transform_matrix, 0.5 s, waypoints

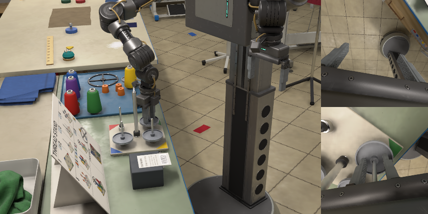R 414 -83 60, 0 -1 -100, -96 -28 0, 36. L 367 478 412, 0 0 -100, 0 -100 0, 110. Base. Camera 1360 1268 984, -53 -71 -47, -79 61 -3
right matrix: 0.279 -0.960 -0.003 0.414 -0.960 -0.279 -0.005 -0.083 0.004 0.004 -1.000 0.060; gripper: 0.036
left matrix: 1.000 0.000 0.000 0.367 0.000 -1.000 -0.001 0.478 0.000 0.001 -1.000 0.412; gripper: 0.110
base: 0.000 0.000 0.000

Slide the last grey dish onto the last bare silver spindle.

right matrix: 0.280 -0.960 -0.002 0.415 -0.960 -0.280 -0.005 -0.083 0.005 0.003 -1.000 0.260
left matrix: 1.000 0.000 0.000 0.367 0.000 -1.000 0.000 0.478 0.000 0.000 -1.000 0.412
